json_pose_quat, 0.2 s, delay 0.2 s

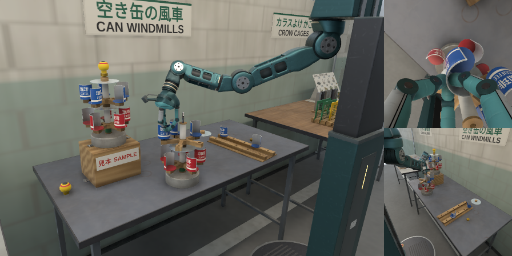R 403 519 264, 5 -1 -100, 40 -91 2, 0, tips 0 -8 151, 8 5 152, -6 4 152. Base. Camera -562 1093 643, 77 -56 -32, -58 -81 2
{"arm": {"position": [0.403, 0.519, 0.264], "rotation": [0.008, 0.978, 0.207, 0.023], "gripper": 0.000, "thumb": [0.000, -0.008, 0.151], "index": [0.008, 0.005, 0.152], "middle": [-0.006, 0.004, 0.152]}, "base": [0.000, 0.000, 0.000]}

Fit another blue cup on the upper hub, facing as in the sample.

{"arm": {"position": [0.403, 0.519, 0.253], "rotation": [0.008, 0.978, 0.207, 0.025], "thumb": [0.001, -0.002, 0.148], "index": [-0.008, -0.002, 0.143], "middle": [0.008, 0.000, 0.144]}}
